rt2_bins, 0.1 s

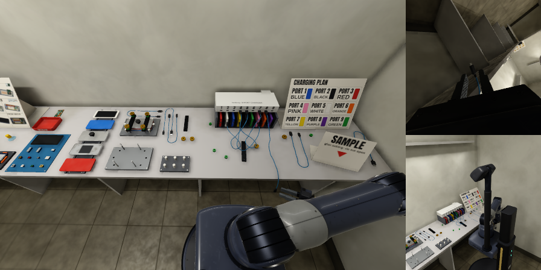R 278 -258 721, 48 82 -32, -79 56 26, 28. Base. Head 0 52. Camera 15 151 1541, 61 0 -79, 0 -100 0

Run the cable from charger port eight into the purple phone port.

0 128 129 127 129 123 130 191 128 128 128 128 128
